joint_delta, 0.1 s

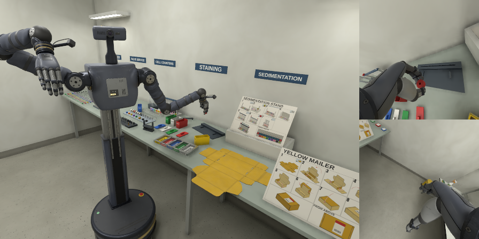R joints 9 120 21 118 109 -69 37, 425 -331 600, 0 0 -100, 100 0 0, 96, tips 15 -12 123, 21 106 124, 4 106 125, -13 107 122, -28 104 102. L joints -11 29 68 98 -10 -100 55, 124 737 224, 0 0 -100, 56 -83 0, 18, tips 15 -30 124, 24 -63 125, 6 -63 125, -10 -43 56, -22 -41 51. Torso joints 880. Base. Camera 1329 -379 777, -76 54 -36, 57 82 2

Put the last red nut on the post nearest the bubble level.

R500500500500500500501500t500500500 L500509507516503475488485t501489497i499507498m500505498r500500500l501500500 B500500500
